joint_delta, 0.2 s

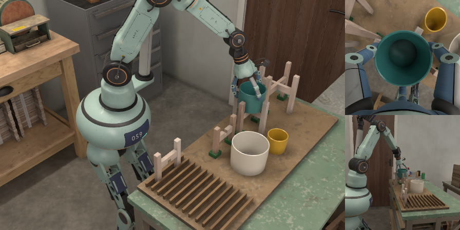R joints -42 17 110 -21 29 148, 406 341 206, 32 17 -93, 2 -99 -17, 107, tips 0 -60 148, 54 31 148, -53 32 147. Torso joints 282. Base. Camera 1064 -888 1118, -53 59 -61, 75 66 -1

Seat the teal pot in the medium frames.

R500501500498500501470t500505501i491495501m509495501 B500500500
